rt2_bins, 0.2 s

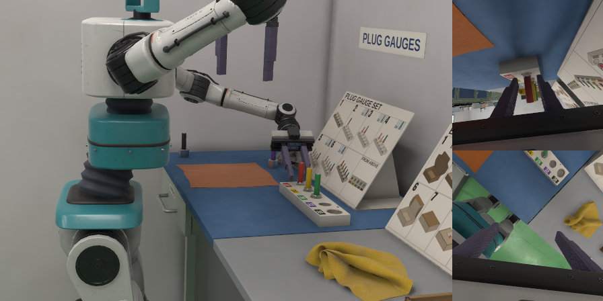R 300 -120 1198, 0 0 -100, 64 -77 0, 128. L 528 159 873, -1 -84 -54, 100 -1 0, 42. Base. Camera 42 -1530 1350, 15 96 -23, 99 -15 3

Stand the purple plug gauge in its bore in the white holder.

0 128 128 128 128 128 128 0 128 128 132 128 128 128 172 128 128 128
